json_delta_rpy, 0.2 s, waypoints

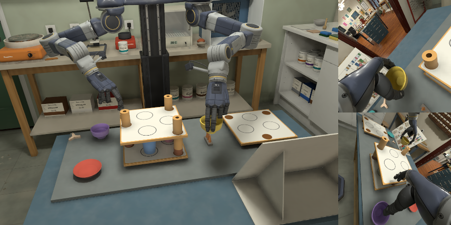R 406 -251 168, 1 0 -100, 65 76 1, 94, tips 15 -8 124, 24 102 126, 7 101 125, -10 40 66, -21 39 60. L 649 101 175, 0 -1 -100, -94 34 0, 67, tips 16 -6 124, 24 -89 125, 6 -88 125, -10 -41 57, -21 -40 52. Base. Camera 1399 -163 649, -87 14 -48, 17 98 -3

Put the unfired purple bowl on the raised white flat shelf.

{"right": {"position": {"x": -3.9, "y": -34.3, "z": -29.4}, "rotation": {"roll": -0.3, "pitch": 0.2, "yaw": 6.5}, "thumb": {"thumb_x": 0.0, "thumb_y": -0.2, "thumb_z": 0.5}, "index": {"index_x": -0.1, "index_y": -0.4, "index_z": -0.1}, "middle": {"middle_x": 0.0, "middle_y": 0.1, "middle_z": -0.1}, "ring": {"ring_x": 0.0, "ring_y": 0.0, "ring_z": 0.2}, "little": {"little_x": 0.2, "little_y": 0.1, "little_z": -0.5}}, "left": {"position": {"x": -12.7, "y": -35.8, "z": 36.3}, "rotation": {"roll": 0.0, "pitch": 0.1, "yaw": -0.4}, "grip": 0.55, "thumb": {"thumb_x": 0.4, "thumb_y": -14.4, "thumb_z": -0.5}, "index": {"index_x": -0.2, "index_y": 6.8, "index_z": 0.2}, "middle": {"middle_x": -0.2, "middle_y": 7.9, "middle_z": -1.0}, "ring": {"ring_x": -0.6, "ring_y": -0.5, "ring_z": -0.4}, "little": {"little_x": 0.4, "little_y": 0.1, "little_z": 0.0}}}
